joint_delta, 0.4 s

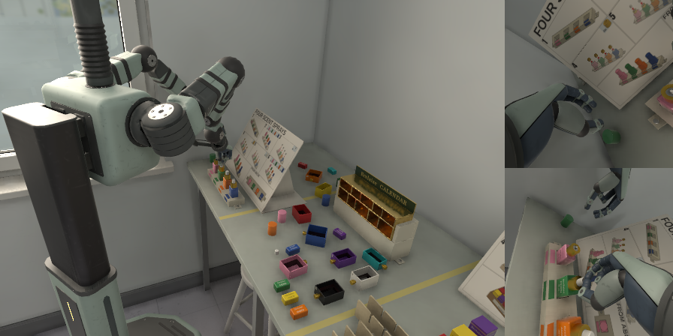R joints 110 -6 35 95 28 22 -6, 524 6 90, 1 1 -100, 97 26 1, 0, tips 14 33 88, 17 42 89, 5 36 57, -8 34 52. L joints 110 0 -2 70 -20 -7 -21, 644 137 126, 0 0 -100, -86 50 0, 22, tips 12 -22 105, 20 -57 106, 5 -57 105, -8 -33 56. Torso joints 817. Base. Camera -420 -781 708, 74 50 -46, 57 -82 2

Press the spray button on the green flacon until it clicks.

R508500503510505493504501t501497502i499506502m500500500r500500500 L502500500501500499500499t500500500i500500500m500499500r500500500 T499 B500500500
